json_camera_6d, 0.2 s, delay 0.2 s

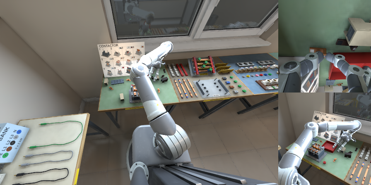R 104 -203 949, -43 60 68, 15 78 -60, 3, tips 0 -14 176, 30 108 169, 0 12 178, -30 107 171. Base. Head -3 56. Camera 702, 0 -56 -83
{"arm": {"position": [0.104, -0.203, 0.949], "rotation": [0.892, 0.159, 0.423, 0.147, 0.783, -0.604], "gripper": 0.003, "thumb": [0.000, -0.014, 0.176], "index": [0.030, 0.108, 0.169], "middle": [0.000, 0.012, 0.178], "ring": [-0.030, 0.107, 0.171]}, "base": [0.000, 0.000, 0.000], "head": [-0.060, 0.974]}

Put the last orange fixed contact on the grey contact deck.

{"arm": {"position": [0.101, -0.217, 0.915], "rotation": [0.892, 0.159, 0.423, 0.147, 0.783, -0.605], "gripper": 0.000, "thumb": [0.000, -0.010, 0.175], "index": [0.030, 0.098, 0.174], "middle": [0.000, 0.005, 0.176], "ring": [-0.030, 0.109, 0.169]}, "base": [0.000, 0.000, 0.000], "head": [-0.060, 0.973]}
